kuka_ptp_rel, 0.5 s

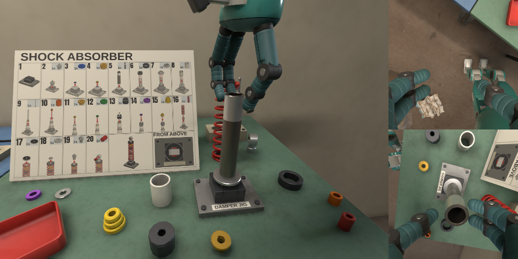R joints 88 90 -69 132 -82 82 -104, 353 -273 206, 4 0 -100, 97 -23 4, 38, tips 0 -28 146, 12 27 146, -12 27 146. L joints 82 96 -43 129 -64 100 -32, 318 301 311, 0 0 -100, 0 -100 0, 60, tips 0 39 145, 12 -38 146, -12 -38 146. Torso joints 469. Base. Head -38 25. Camera 180 -57 273, 72 -56 -42, -61 -79 0

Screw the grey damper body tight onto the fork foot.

R: PTP_REL {A1 -0.53, A2 0.08, A3 0.24, A4 0.02, A5 -0.36, A6 0.04, A7 -51.25}
R: GRIP(38.4)
L: PTP_REL {A1 -0.10, A2 -0.13, A3 -0.11, A4 -0.03, A5 -0.11, A6 -0.03, A7 0.02}
L: GRIP(60.0)
